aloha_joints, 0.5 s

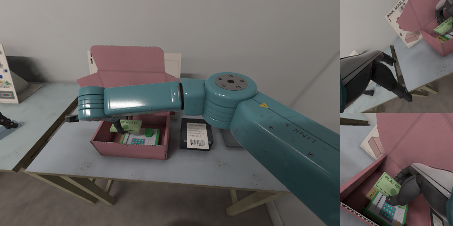R joints 98 -13 -94 75 51 -92 99, 515 130 100, 0 0 -100, 99 -17 0, 50, tips 15 12 124, 21 77 126, 4 77 126. L joints 10 61 36 132 70 -101 22, 399 418 201, 0 0 -100, -100 0 0, 96, tips 15 12 123, 21 -106 124, 4 -106 125. Torso joints 236. Base. Head -6 46. Camera 178 -8 491, 69 -7 -72, -10 -99 0
[0.168, 1.071, 0.633, 2.303, 1.217, -1.756, 0.392, 1.00, 0.015, 0.012, 0.123, 0.021, -0.106, 0.124, 0.004, -0.106, 0.125, 1.702, -0.229, -1.636, 1.315, 0.892, -1.606, 1.724, 0.52, 0.015, 0.012, 0.124, 0.021, 0.077, 0.126, 0.004, 0.077, 0.126, 0.236, 0.000, 0.000, 0.000, -0.101, 0.799]

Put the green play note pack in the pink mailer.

[0.166, 1.068, 0.632, 2.303, 1.214, -1.754, 0.391, 1.00, 0.015, 0.012, 0.123, 0.021, -0.106, 0.124, 0.004, -0.106, 0.125, 1.552, -0.235, -1.642, 1.273, 0.743, -1.577, 1.714, 0.37, 0.016, 0.026, 0.123, 0.021, 0.068, 0.125, 0.004, 0.072, 0.124, 0.237, 0.000, 0.000, 0.000, -0.100, 0.799]
